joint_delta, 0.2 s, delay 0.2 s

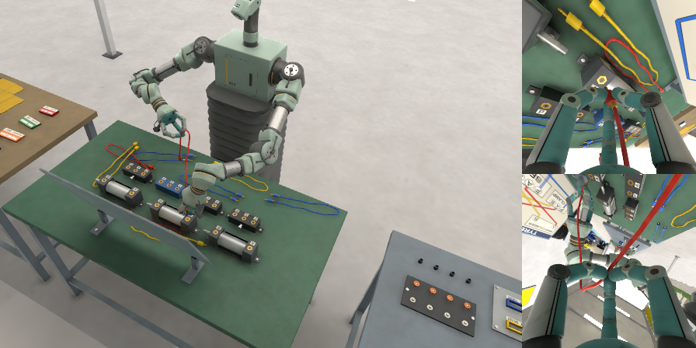R joints 38 51 -38 129 -111 52 64, 448 -75 281, 34 88 -34, -93 36 0, 2, tips 0 -12 133, 6 5 132, -6 5 131. L joints 61 9 -36 57 89 -112 -130, 657 82 117, 11 -33 -94, 96 -21 19, 9, tips 0 13 145, 9 -6 145, -12 -7 146. Torso joints 434. Base. Camera 1331 688 1234, -64 -29 -71, -46 88 6

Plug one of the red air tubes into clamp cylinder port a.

R500499499501497500502498t500505496i497497497m502498497 L497490506445485533449513t499474482i473515479m529524473 B500500500
